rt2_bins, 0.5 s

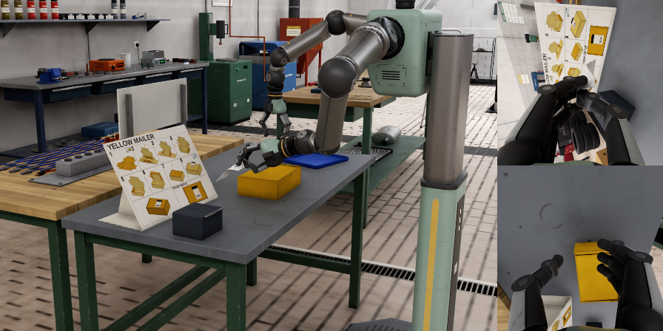R 602 -140 188, 1 0 -100, -100 -7 -1, 53, tips 0 -36 145, 23 35 147, 0 35 147, -23 35 147. L 439 398 204, 93 4 -36, -36 0 -93, 0, tips 0 5 144, 23 2 144, 0 -9 147, -23 2 144. Base. Camera -502 2035 661, 48 -85 -24, -87 -49 0

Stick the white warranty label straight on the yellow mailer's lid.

0 128 128 128 128 128 128 149 128 128 128 128 128 128 128 128 128 128 128 128 136 76 127 128 128 130 255 128 128 129 128 129 128 128 129 127 128 129 128 128 128 128
